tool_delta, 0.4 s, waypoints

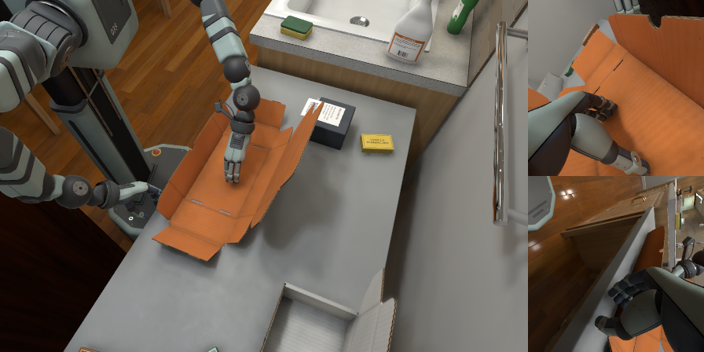R -293 753 378, 38 89 -26, 50 4 87, 30, tips 12 18 104, 18 61 105, 4 61 105, -10 61 102. L -81 759 518, 0 100 0, 28 0 96, 79, tips 13 7 104, 18 -85 105, 4 -84 104, -10 -85 103. Base. Camera 773, 0 84 54, 100 0 0

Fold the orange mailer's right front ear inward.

R450499513480507507500t500500500i500500500m500501500r500500500 L502503511496501500502t500500500i500500500m498496503r500500500 B500500500
